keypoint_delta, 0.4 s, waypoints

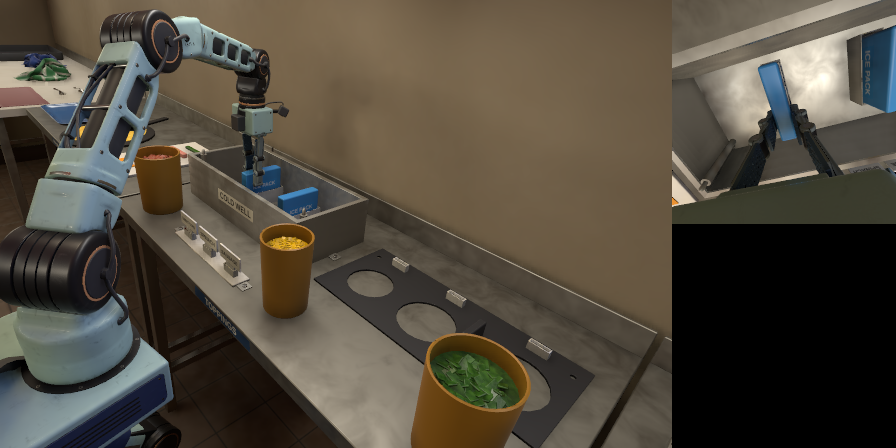R -183 426 1040, 1 100 -1, 67 -2 -74, 24. Base. Camera 509, 4 47 88, 100 -8 0

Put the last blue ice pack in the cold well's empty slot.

R500507500507500493494501507
